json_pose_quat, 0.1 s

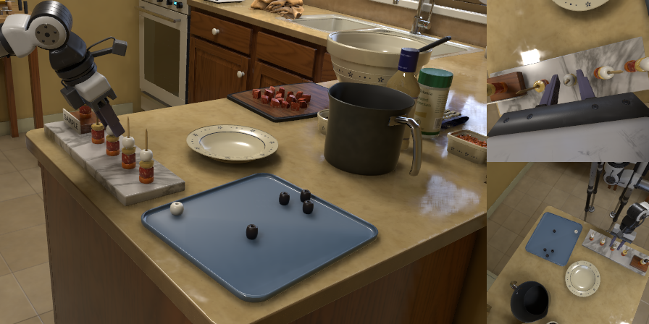R 675 148 78, 47 -6 -88, -13 -99 0, 33. Camera 142 -720 466, 66 63 -41, 71 -70 7
{"arm": {"position": [0.675, 0.148, 0.078], "rotation": [0.016, 0.968, -0.062, 0.243], "gripper": 0.033}}

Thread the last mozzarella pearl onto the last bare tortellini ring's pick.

{"arm": {"position": [0.667, 0.148, 0.093], "rotation": [0.018, 0.967, -0.070, 0.242]}}
